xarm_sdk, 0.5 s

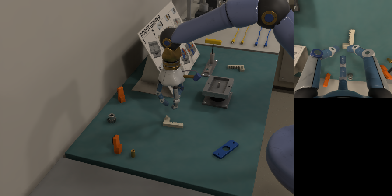R 576 98 81, -1 -1 -100, 19 98 -1, 23, tips 0 -20 147, 17 10 147, -17 10 147. Camera 23 1076 817, 47 -70 -54, -84 -54 -4
arm.set_servo_cartesian([576.4, 98.4, 80.7, -179.2, -0.4, 169.1])
arm.set_gripper_position(141)
arm.move_thumb(0.0, -19.7, 146.9)
arm.move_index(17.3, 9.7, 146.5)
arm.move_middle(-17.2, 9.7, 146.6)

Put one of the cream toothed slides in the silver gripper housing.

arm.set_servo_cartesian([583.6, 105.7, 66.8, -179.8, -0.2, 168.3])
arm.set_gripper_position(143)
arm.move_thumb(0.0, -19.8, 146.9)
arm.move_index(17.3, 9.5, 147.2)
arm.move_middle(-17.4, 9.5, 147.2)
